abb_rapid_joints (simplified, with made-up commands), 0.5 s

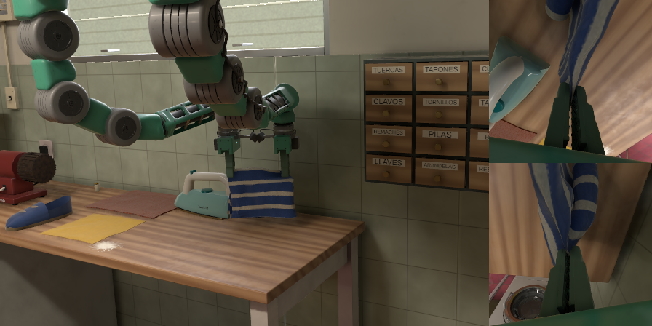R joints -20 46 2 43 143 112 46, 605 -21 157, 0 0 -100, 89 45 0, 3. L joints -11 6 42 52 137 124 84, 530 135 156, 0 0 -100, -89 -45 0, 6. Torso joints 509. Base. Camera -844 -1056 579, 76 62 -20, 63 -78 -5
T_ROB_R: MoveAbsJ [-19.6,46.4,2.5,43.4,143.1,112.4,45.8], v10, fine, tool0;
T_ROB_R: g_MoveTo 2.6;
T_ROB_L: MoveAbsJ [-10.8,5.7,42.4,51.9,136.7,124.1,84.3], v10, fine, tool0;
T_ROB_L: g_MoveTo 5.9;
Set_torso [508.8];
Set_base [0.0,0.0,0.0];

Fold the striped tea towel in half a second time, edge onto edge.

T_ROB_R: g_MoveTo 6.1;
T_ROB_L: MoveAbsJ [-10.8,5.7,42.4,51.9,136.7,124.1,84.2], v10, fine, tool0;
T_ROB_L: g_MoveTo 0.4;
Set_base [-0.1,0.0,0.0];
